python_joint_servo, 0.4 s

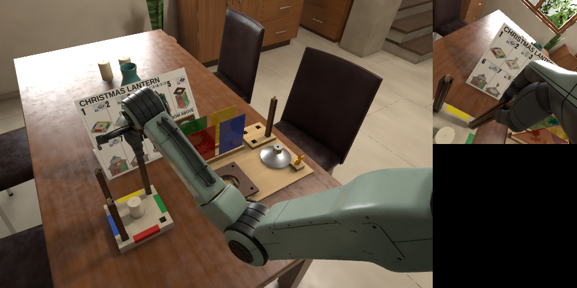R joints -73 28 100 -15 -93 19, 299 603 235, 2 0 -100, 66 75 1, 3, tips 21 40 148, 23 71 150, 8 54 76, -13 52 67. Torso joints 670. Base. Camera -152 191 809, 68 26 -69, 37 -93 1
arm.servo_j([-1.280, 0.493, 1.739, -0.266, -1.620, 0.325])
arm.gripper.move(0.003)
arm.move_thumb(0.021, 0.040, 0.148)
arm.move_index(0.023, 0.071, 0.150)
arm.move_middle(0.008, 0.054, 0.076)
arm.move_ring(-0.013, 0.052, 0.067)
torso.move(0.670)
base.move(0.000, 0.000, 0.000)

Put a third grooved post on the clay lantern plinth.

arm.servo_j([-1.276, 0.487, 1.738, -0.262, -1.611, 0.325])
arm.gripper.move(0.000)
arm.move_thumb(0.024, 0.062, 0.140)
arm.move_index(0.026, 0.047, 0.141)
